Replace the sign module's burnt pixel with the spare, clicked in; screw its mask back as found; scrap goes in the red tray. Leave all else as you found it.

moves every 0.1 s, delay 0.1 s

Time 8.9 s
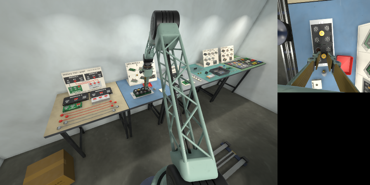C538 R525664491500600500488500599030e532508397

R500500500500541500500
R500500500500541500500
R500500500500541500500
R500500500500541500500
R500500500500541500500
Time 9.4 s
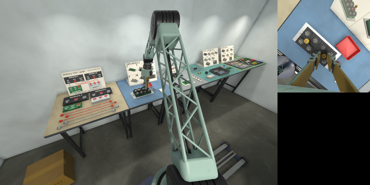C538 R525664491500600500559500581030e533508397

R500500500500541500500
R500500500500541500500
R500500500500541500500
R500500500500541500500
R500499500500541500500
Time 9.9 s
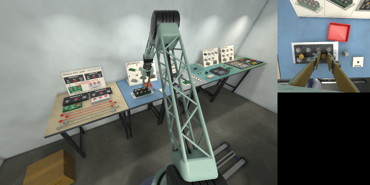C538 R525664491500600500598500518030e533508397

R500499500500541500500
R500500500500542500500
R500501500500541500500
R500500500500541500500
R500500500500541500500
